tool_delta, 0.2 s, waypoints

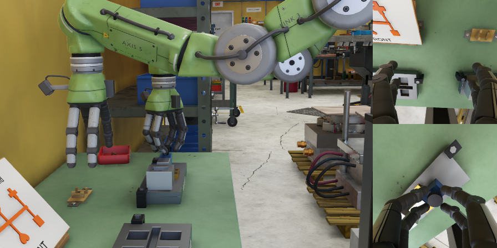R -57 260 1091, 0 100 -1, 73 0 69, 19, tips 18 -17 147, 18 18 146, -18 18 147, -18 -18 147. L -184 201 822, 0 100 0, 3 0 100, 126, tips 18 74 147, 18 -74 147, -18 -74 147, -18 74 147. Base. Camera 353, 0 18 98, 100 2 0

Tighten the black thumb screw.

R500500501500501446499t500500500i500501500m500501500r500500500 L500500500500500500500 B500500500
